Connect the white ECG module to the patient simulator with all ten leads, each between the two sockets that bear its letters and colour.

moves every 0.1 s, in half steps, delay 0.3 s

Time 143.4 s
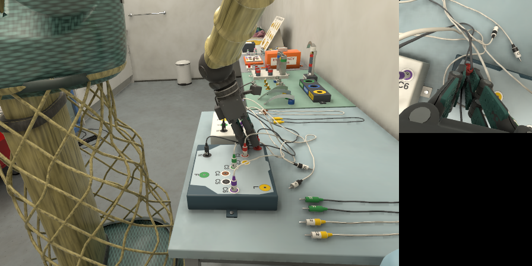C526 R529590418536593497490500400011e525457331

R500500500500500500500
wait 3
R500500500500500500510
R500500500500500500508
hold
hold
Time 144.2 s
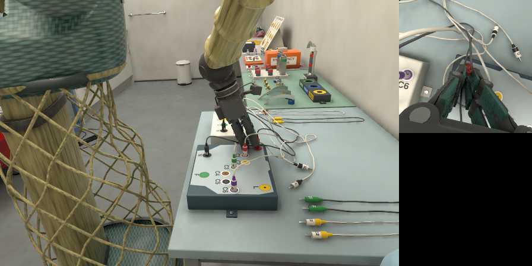C526 R529590418536593497490501400012e525457331

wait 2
R498490501
R498480501
R498480501
R499488503
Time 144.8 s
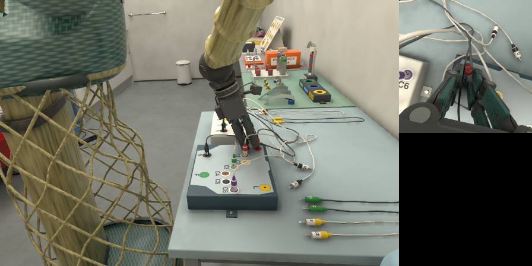C526 R529590418536593497490500400019e525456331

R501494502
hold
hold
R498500501
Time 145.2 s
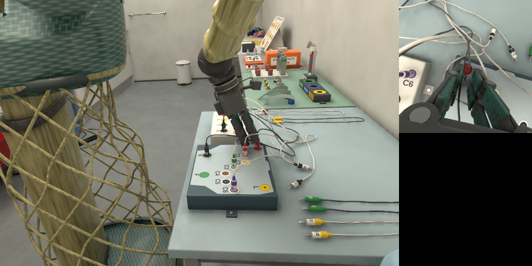C526 R529586418536593497490501400019e524454330

R498500501500500500481
hold
hold
hold
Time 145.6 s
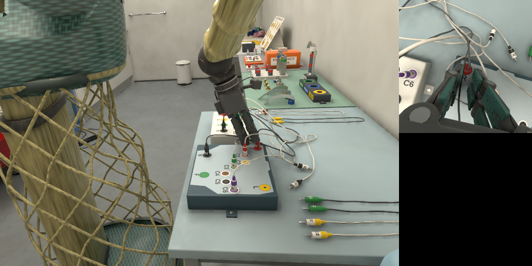C526 R529586418536593497490501400019e524454330

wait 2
R498504501
R499506503
R498510501
R498514501
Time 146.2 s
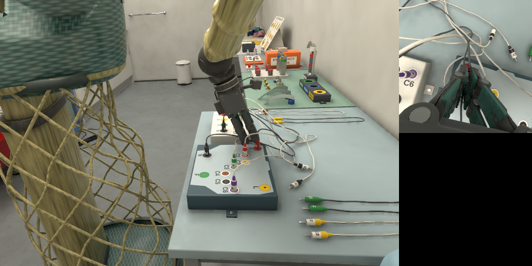C526 R529586418536593497490501400005e524454330

R498516501
R498520501
hold
R500520500
